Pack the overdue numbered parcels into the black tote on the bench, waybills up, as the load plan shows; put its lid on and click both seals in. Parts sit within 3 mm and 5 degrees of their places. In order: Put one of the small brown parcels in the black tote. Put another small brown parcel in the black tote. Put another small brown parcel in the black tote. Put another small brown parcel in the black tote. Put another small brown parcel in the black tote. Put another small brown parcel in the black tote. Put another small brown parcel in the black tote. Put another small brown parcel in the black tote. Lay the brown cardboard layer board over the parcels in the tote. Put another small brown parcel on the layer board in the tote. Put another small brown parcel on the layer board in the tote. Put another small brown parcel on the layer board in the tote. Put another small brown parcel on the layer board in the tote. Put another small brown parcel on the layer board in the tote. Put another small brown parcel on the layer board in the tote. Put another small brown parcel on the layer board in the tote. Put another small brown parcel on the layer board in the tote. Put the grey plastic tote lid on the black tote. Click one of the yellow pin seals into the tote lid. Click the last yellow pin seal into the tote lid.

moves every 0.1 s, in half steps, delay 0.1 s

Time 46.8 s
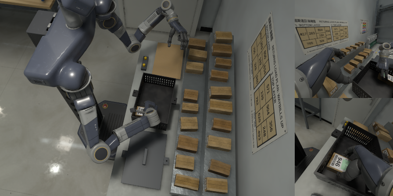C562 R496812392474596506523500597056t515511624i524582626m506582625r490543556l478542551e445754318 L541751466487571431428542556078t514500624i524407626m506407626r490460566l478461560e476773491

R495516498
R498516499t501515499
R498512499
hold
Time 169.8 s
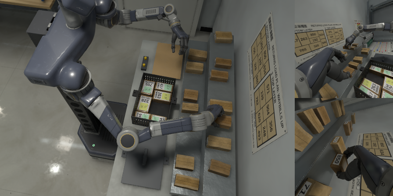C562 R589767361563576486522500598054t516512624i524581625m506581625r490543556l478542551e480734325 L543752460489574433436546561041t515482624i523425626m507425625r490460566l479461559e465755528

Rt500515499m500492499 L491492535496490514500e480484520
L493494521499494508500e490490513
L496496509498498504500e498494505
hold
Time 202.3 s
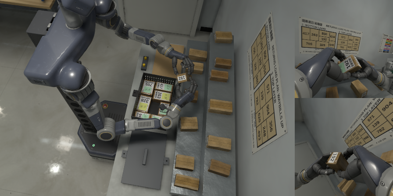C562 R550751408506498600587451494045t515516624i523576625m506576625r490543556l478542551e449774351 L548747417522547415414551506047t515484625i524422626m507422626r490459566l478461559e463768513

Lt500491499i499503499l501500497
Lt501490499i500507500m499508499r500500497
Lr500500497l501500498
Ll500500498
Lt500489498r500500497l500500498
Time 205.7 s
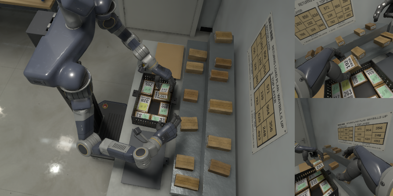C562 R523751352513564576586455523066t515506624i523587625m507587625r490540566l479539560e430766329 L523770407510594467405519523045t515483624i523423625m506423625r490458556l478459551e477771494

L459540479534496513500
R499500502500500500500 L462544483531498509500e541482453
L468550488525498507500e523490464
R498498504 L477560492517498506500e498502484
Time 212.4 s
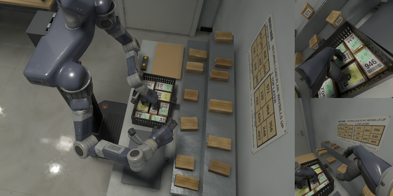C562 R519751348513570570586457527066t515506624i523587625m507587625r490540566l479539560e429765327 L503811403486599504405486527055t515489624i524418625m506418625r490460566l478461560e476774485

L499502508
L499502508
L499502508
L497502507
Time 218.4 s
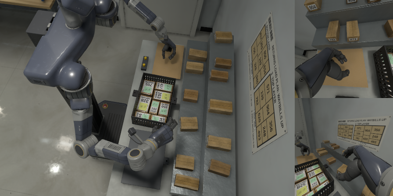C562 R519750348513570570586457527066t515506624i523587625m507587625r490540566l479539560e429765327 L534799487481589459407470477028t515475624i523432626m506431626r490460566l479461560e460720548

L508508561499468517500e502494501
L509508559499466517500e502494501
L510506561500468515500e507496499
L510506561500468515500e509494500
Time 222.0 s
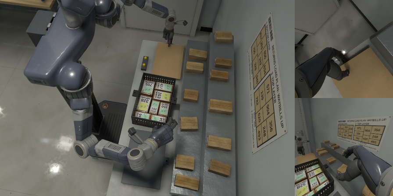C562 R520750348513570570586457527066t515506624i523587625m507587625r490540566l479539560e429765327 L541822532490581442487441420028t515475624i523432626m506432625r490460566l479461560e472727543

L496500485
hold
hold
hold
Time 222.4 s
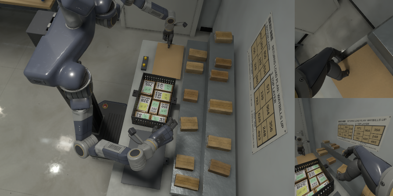C562 R520750348513570570586457527066t515506624i523587625m507587625r490540566l479539560e429765327 L540822529490581442487441420028t515475624i523432626m506432625r490460566l479461560e472727543

L499498502484500502500t500495500i500506500m500505500
L499498506469498506500
L499498508462498507500t500495500i500506500m500505500
L500494509463500505500t500496500i500506500m500505500
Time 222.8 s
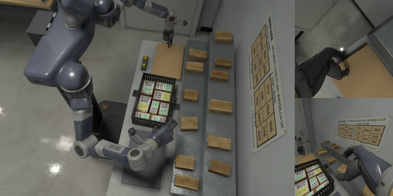C562 R520750348513570570586457527066t515506624i523587625m507587625r490540566l479539560e429765326 L541822530489574433488432427020t515471624i524436626m506436625r490460566l479461560e472730542

L500492509464500506500t500496500i500506500m500505500
L499488506464500506500t500496500i500507500m500505500
L498484505469500506500t500496500i500507499m500505500
L498480505476500505500t500496500i500507499m500505500
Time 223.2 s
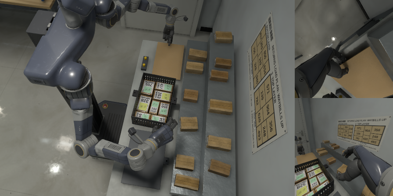C562 R520750348513570570586457527066t515506624i523587625m507587625r490540566l479539560e429765326 L541819531486552416492414449009t515466624i524443626m506441625r490460566l479461560e478736536

L497470501481500503500t500496500m500505500
L499460497488500501500t500499500i500501500m500501500
L497444497496500500500t501491497i498504498m500503498r500500498l500500498e486472527
L497428492t502482493i497508496m499506495r500500497
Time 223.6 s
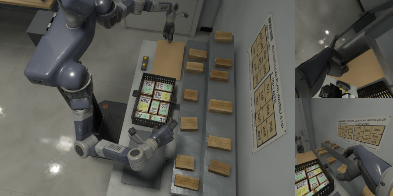C562 R520750348513570570586457527066t515506624i523587625m507587625r490540566l479539560e429765327 L541813531485538409494408462002t515464625i524447626m506447626r490460566l479461560e483736534

L493414486503500499500t502478490i497511495m499509494l501500497
L493404482t502480491r500500497
L489398480503500499500i498511495m500509496r500500497l501499497e461450533
L487396481t502480492m500508497r500500497e464446528
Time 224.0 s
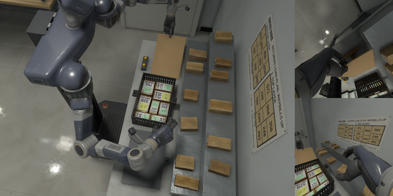C562 R519750348513570570586457527066t515506624i523587625m507587625r490540566l479539560e429765327 L540795528485539409494408461000t515462624i523448625m506448623r490460563l479461557e474727542

L484396482502500501500r500500497l500500498e470448522
L485398480t502479491i497510496r500500497l500500498e477452516
L483404475498502499500e479456513
L482412466r500499498l500499498e476462509
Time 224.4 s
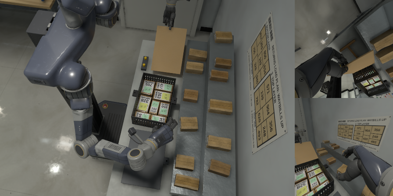C562 R520750348513570570586457527066t515506624i523587625m507587625r490540566l479539560e429765326 L538773524485541410494409459000t515462624i523449625m507448624r491460559l479460554e466715548

L481430450499502497500e477474507
L477450433497504497500e473486506
L473470418494506495500r499499499l500499499e476496505
L474484407494506493500e479504504
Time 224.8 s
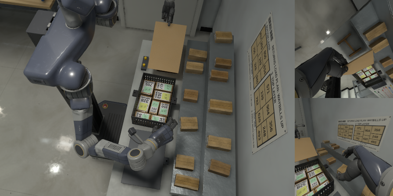C562 R520750348513570570586457527066t515506624i523587625m507587625r490540566l479539560e429765327 L534758514484541410492409460000t515462624i522449625m507448624r491459558l479459552e460709549

L472490400494506493500e488508501
L473492398494506495500m499507497r500499499e496510500
L472496400494506495500e503514499
L472498400494506493500e505518498
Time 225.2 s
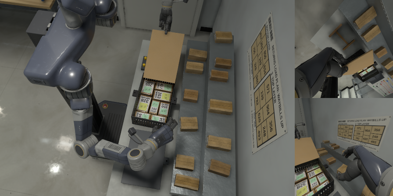C562 R520750348513570570586457527066t515506624i523587625m507587625r490540566l479539560e429765326 L528755492482538409486408464000t515462624i522449625m506448624r490458557l478458552e457709550

L471502399493506492500e513518495
L471504399494506493500e520514496
L472508400494504495500e529514493
L474508401494504495500e537516490
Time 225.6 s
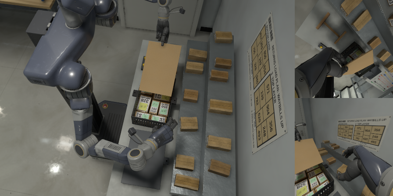C562 R520750348513570570586457527066t515506624i523587625m507587625r490540566l479539560e429765327 L522755470480536409479407468000t515462624i522449625m506448624r490458556l478458551e459713549

L473506404494506493500e543516487
L475506414494506493500e543510487
L483504444
L491502476
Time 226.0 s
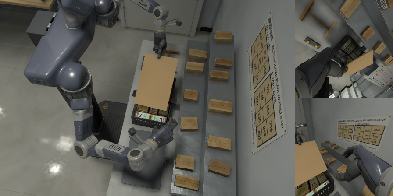C562 R520750348513570570586457527066t515506624i523587625m507587625r490540566l479539560e429765326 L517757449478533408474407473000t515462624i522449625m506448624r490458556l478458551e468715547

L495500496
hold
hold
hold
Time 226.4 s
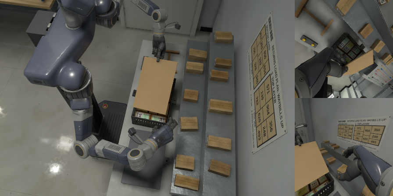C562 R520750348513570570586457527066t515506624i523587625m507587625r490540566l479539560e429765326 L516758446478533408474407474000t515462624i522449625m506448624r490458556l478458551e470716546

L502524495498500495500
L504550491496498489500
L499558493
L490554498
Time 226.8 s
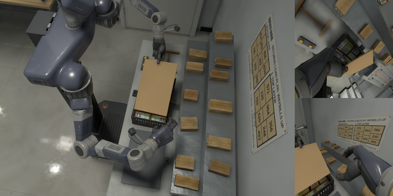C562 R520750348513570570586457527066t515506624i523587625m507587625r490540566l479539560e429765326 L517763445479532408470408475000t515462624i522449625m506448624r490458556l478458551e469720546

L487552499501498503500e497518497
L488548497502496505500
L493542492503494512500
L496536489504490520500
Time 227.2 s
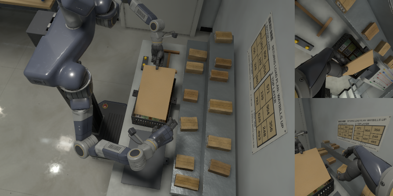C562 R520750348513570570586457527066t515506624i523587625m507587625r490540566l479539560e429765326 L516775444480532407472408474000t515462624i522449625m506448624r490458556l478458551e468725545

L498530490507488523500
L498526490509488524500
L499524493511492516500
L498522499511496505500
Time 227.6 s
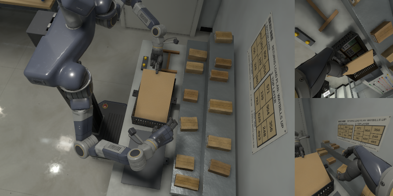C562 R520750348513570570586457527066t515506624i523587625m507587625r490540566l479539560e429765326 L515782442483533407490406468000t515462624i522449625m506448624r490458556l478458551e474726542

L498522504513498499500
L498520504514498498500
L498518504512500497500e523484493
L498516504511500496500
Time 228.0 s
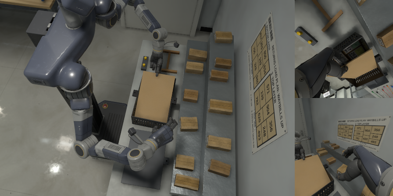C562 R520750348513570570586457527066t515506624i523587625m507587625r490540566l479539560e429765326 L516787442484542410492409459000t515462624i523448625m506448624r490458556l478458551e479725540

L499512502508500497500
L497508501505500498500
hold
hold
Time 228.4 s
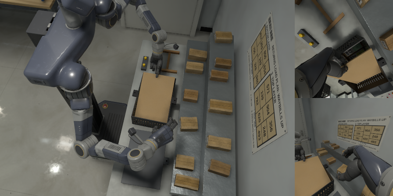C562 R520750348513570570586457527066t515506624i523587625m507587625r490540566l479539560e429765327 L516790443485547413490412454000t515462623i523448625m506448625r490458556l478458551e482723539

hold
Lt501489496i499506498m500504498
Lt499500500i500501500m500501500
Lt500502500i500499500m500499500
Lt500502500i500497500m500497500
Lt500503500i500496500m500496500
Lm500496500
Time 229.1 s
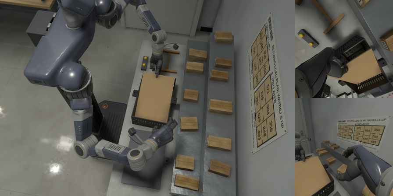C562 R520750348513570570586457527066t515506624i523587625m507587625r490540566l479539560e429765326 L516791443485548413490412453003t515464624i523446626m506446625r490458556l478458551e482723539

Lt500501500
Lt500499500
hold
hold
L499502502507500499500
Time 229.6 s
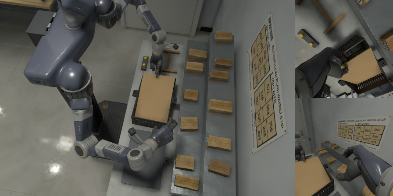C562 R520750348513570570586457527066t515506624i523587625m507587625r490540566l479539560e429765326 L516791443485548413490412453007t515465624i523443626m506442625r490458556l478458551e482723539

L499504502520500496500
L498506504529500493500
L499506506531500494500
L501504512525500494500
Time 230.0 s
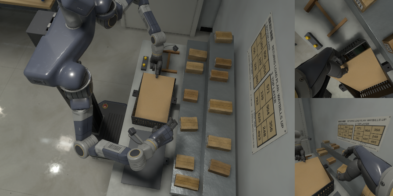C562 R520750348513570570586457527066t515506624i523587625m507587625r490540566l479539560e429765326 L516792444486561422487421440007t515465624i523443626m506442625r490458556l478458551e488720537

L503502519515500496500
L504498530e491484511
L506494540497500501500e472484524
L508482545493500501500i499499500m500499500e460480530
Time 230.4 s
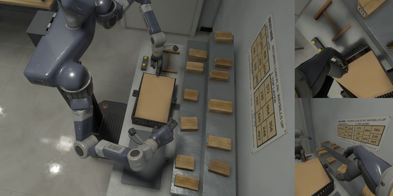C562 R520750348513570570586457527066t515506624i523587625m507587625r490540566l479539560e429765327 L517793449488568428486427433007t515465624i523443626m506442625r490458556l478458551e492715535

L508468545493500501500t500501500i500497500m500498500r500502503l500502504
L507468538493500501500r500502506l500501503
L504480521r500501505l501503504
L500490509m500499500r500500503l501501505
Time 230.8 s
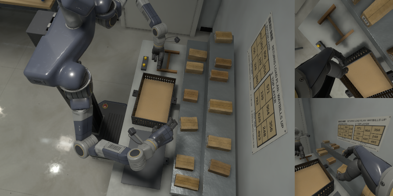C562 R519750348513570570586457527066t515506624i523587625m507587625r490540566l479539560e429765327 L519787458487564425487424437010t515466624i523440626m507440625r490460560l478460554e482711541

L499496502i501500499r500500502
Lr500500502
Li501499500r500500502
Lr500500502l500500501
R497500503498498499500 Lr500500502
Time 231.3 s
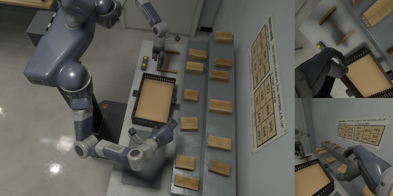C562 R520750348513570570586457527066t515506624i523587625m507587625r490540566l479539560e429765327 L519786458487564425487423437011t515466624i524440625m507440625r490460564l479461559e481711542

R499504508496494498500
R500508515495488498500
R499512522492482494500
R499514528488476492500
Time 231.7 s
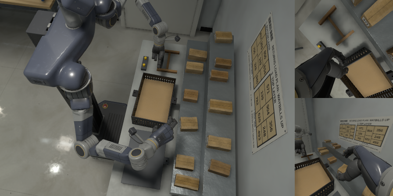C562 R520752349511572569585457532066t515506624i523587625m507587625r490540566l479539560e430764326 L519786458487564425487423437011t515466624i524439625m507440625r490460566l479461560e481711542

R497518536484472491500e520488485
R498522539483470490500e522486486
R498522539483468488500e527488488
R498522539485468489500
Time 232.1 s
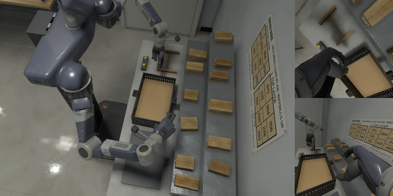C562 R519756356502579562573457553066t515506624i523587625m507587625r490540566l479539560e434762324 L519786458487564425487423437011t515466624i524439625m507440625r490460566l479461560e481711542

R498522539484468491500
R497522540483468490500
R497522540483468490500
R498522539484470491500
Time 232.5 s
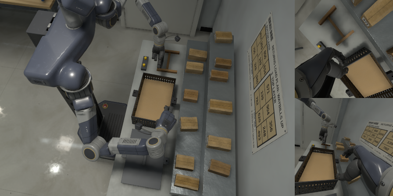C562 R519761365495586551554459574066t515506624i523587625m507587625r490540566l479539560e441760322 L519786458487564425487423437011t515466624i524439625m507440625r490460566l479461560e481711542

R498522539484468491500
R497522540483468488500
R497522540483468488500e535482496
R497522540483468490500
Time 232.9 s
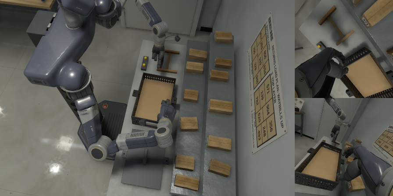C562 R519767373491592538531466589066t515506624i523587625m507587625r490540566l479539560e448758322 L519786458487564425487423437011t515466624i524439625m507440625r490460566l479461560e481711542

R497522540484470491500
R495522540485470489500
R495522540483468488500
R495522540483468490500
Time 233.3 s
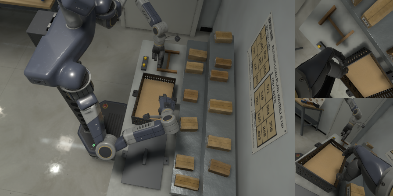C562 R518772381490597524507476597066t515506624i523587625m507587625r490540566l479539560e456754322 L519787458487564425487423437011t515466624i524439625m507440625r490460566l479461560e481711542

R495522540484468491500
R495522540485468489500
R496522538483470488500
R495524540483470488500e543478517
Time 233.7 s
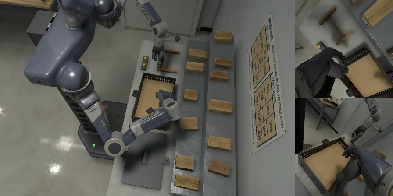C562 R518777389494599510481489597066t515506624i523587625m507587625r490540566l479539560e465751325 L519787458487564424487423437011t515466624i524439625m507440625r490460566l479461560e481711542

R495524540484468491500
R494524537484468491500
R494524537485470489500
R496530533487474490500
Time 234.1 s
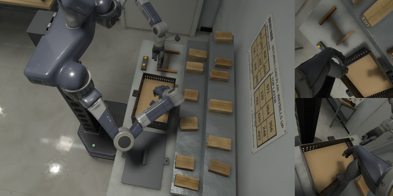C562 R518783397501600497458503590066t515506624i523587625m507587625r490540566l479539560e474747330 L519787458487564424487423437011t515466624i524439625m507440625r490460566l479461560e481711542

R494538528488478492500
R495550520492484494500
R495562511495490496500
R496570505e495518511
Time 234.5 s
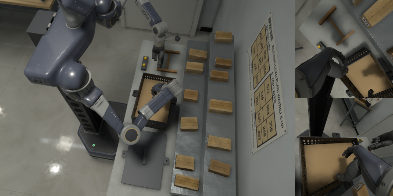C562 R517792403508599488443514581066t515506624i523587625m507587625r490540566l479539560e479747336 L519787458487564424487423437011t515466624i524439625m507440625r490460566l479461560e481711542

R498574499500498500500
R499562497
R498538499
R498518499
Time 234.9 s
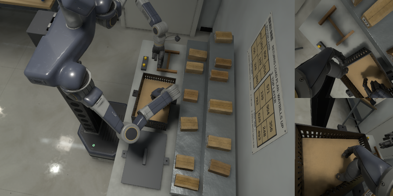C562 R517807404508599488441515580066t515506624i523587625m507587625r490540566l479539560e477751338 L519786458487564424487423437011t515466624i524439625m507440625r490460566l479461560e481711542

R496508498
R496504498
hold
hold
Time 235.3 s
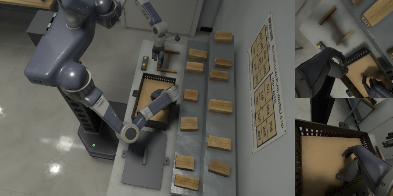C562 R517809404509599488441515580065t515506624i523587625m506587625r490540566l479539560e477752339 L519786458487564424487423437011t515466624i524439625m507440625r490460566l479461560e481711542

R496502498i501501500
R495502496
R494502495
R492502494
R492502494i500501500
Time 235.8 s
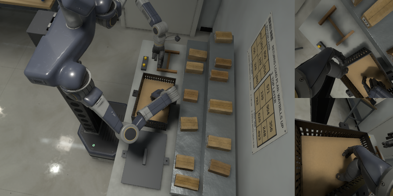C562 R517810404509599488442514580066t515506624i524587625m506587625r490540566l479539560e476752338 L519787458487564424487423437011t515466624i524439625m507440625r490460566l479461560e481711542

R492502494
hold
Rm500501500
hold
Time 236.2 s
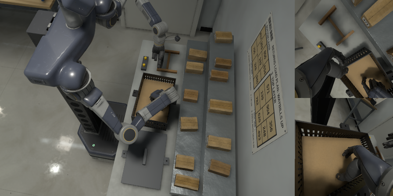C562 R516810403509599488442514580066t515506624i523587625m506587625r490540566l479539560e475753338 L519787458487564424487423437011t515466624i524439625m507440625r490460566l479461560e481711542

hold
R497488497t500498500i501504500m500504501 L503496499499504497500
R496470498 L507492499499508493500
R497440503i500502500m500502500 L511488500499510487500
R496416505i500499500m500499499e518470488 L515486500497514481500
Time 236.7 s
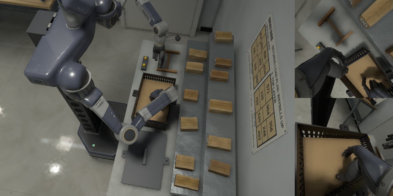C562 R516807403509599488441515580070t515505624i524590625m506590626r490540566l479539560e476752337 L520786458486564425483423438011t515466624i524439625m507440625r490460566l479461560e481711542

R499412497500502496500e516466483 L522482501496520479500
R506420483501506494500m500499500e508470477 L526480501495524476500
R517438462504510491500 L527478499496524474500
R531454441507514485500 L527478499497524472500
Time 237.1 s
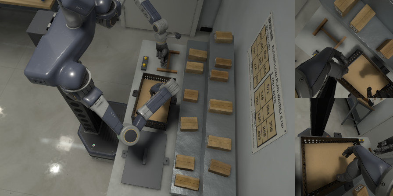C562 R516789402511599488444516581070t515504624i524589625m506589625r490540566l479539560e478746333 L525782459486564425463426444011t515466624i524439625m507440625r490460566l479461560e478710544

R539468423506518481500 L527478499497524472500
R543476414505520478500 L526478501496524474500
R546478413506520476500 L528478501496524474500e486502507
R546478413506522476500 L528478501494524473500e490500502
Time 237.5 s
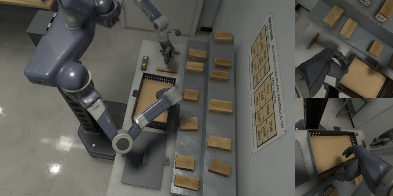C562 R525781387523597490457519588070t515504624i524589625m506589625r490540566l479539560e471745325 L531778459485566426439435454011t515466624i524439625m507440625r490460566l479461560e475710545

R546478413506522476500 L528478501494524473500e487504505
R545480415506520476500 L526478501496524474500e487512505
R547480416506520476500 L526478501496524474500e491518500
R547478416506520476500 L526478501496524474500e490518502
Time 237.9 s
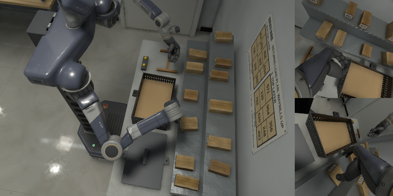C562 R537776368538592491475520595070t515504624i524589625m506589625r490540566l479539560e462745318 L538773459484566427420448470011t515466624i524439625m507440625r490460566l479461560e472711546

R546478413507520479500 L523480502495522472500e489522500
R545478415507520479500 L519480502495524472500e487524501
R545478415506522476500 L513478506496524474500
R547480416506522476500e487498494 L504478506496524474500
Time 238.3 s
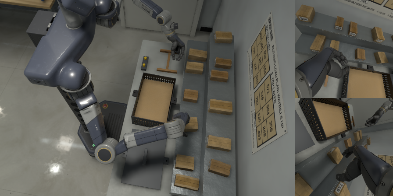C562 R548771350551585489493517598070t515504624i524589625m506589625r490540566l479539560e457746315 L544769460485567428407465487011t515466624i524439625m507440625r490460566l479461560e469716547

R547480416506520476500e492496494 L498478505496524474500
R546478417506520476500 L495478506496524474500
R546478417506522476500 L492478507495524472500
R546480417506520476500 L492478507495526472500
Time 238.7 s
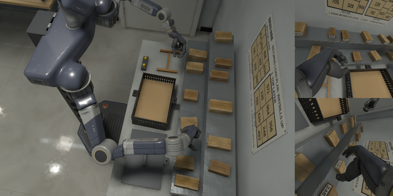C562 R559767331563576484511511599070t515504624i524589625m506589625r490540566l479539560e455746314 L544764461485568429402483505011t515466624i524439625m507440625r490460566l479461560e463723547

R546486422505520478500 L492480507496526474500
R548494427505518480500 L494480508496524474500
R547510438503514484500 L494478508496524474500
R543524453502512486500 L494478508496524474500
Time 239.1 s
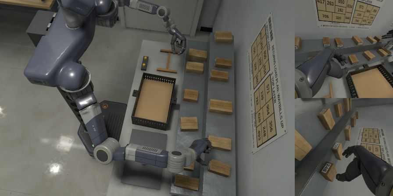C562 R570764313571566478527504596070t515504624i524589625m506589625r490540566l479539560e458745316 L543760463486569429403504523011t515466624i524439625m507440625r490460566l479461560e457733544

R526518477 L494480508496526474500e498530486
R507506494 L492478507496526474500e502526486
L492478507495524472500e507524485
L492480507494524473500e508524486
